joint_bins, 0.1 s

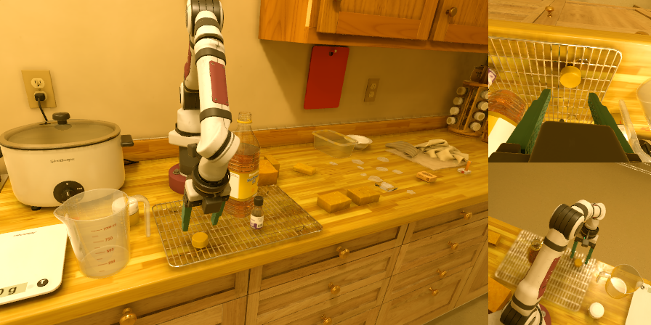R joints 56 43 96 -27 77 -30, 171 -284 76, -30 30 -91, -71 -71 0, 56. Camera 435 -774 466, -30 87 -40, 93 35 6

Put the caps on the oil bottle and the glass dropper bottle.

128 131 128 129 124 130 178
